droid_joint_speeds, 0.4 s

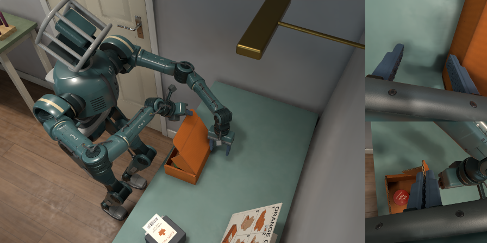R joints 99 20 -93 106 71 -47 -8, 466 110 1050, 39 63 -68, 85 5 53, 2. L joints 79 15 -83 49 83 -79 -55, 621 114 865, 5 -13 -99, -100 -4 -5, 67. Torso joints 377. Base. Camera 867 -659 2061, -31 55 -78, 89 46 -3

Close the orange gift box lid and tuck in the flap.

[-0.16, 0.04, -0.14, 0.45, -1.28, -0.14, 0.63, 1.00, 0.00, 0.00, 0.00, -0.01, 0.00, 0.00, 0.00, 0.39, -0.002, 0.000, 0.000, 0.000]
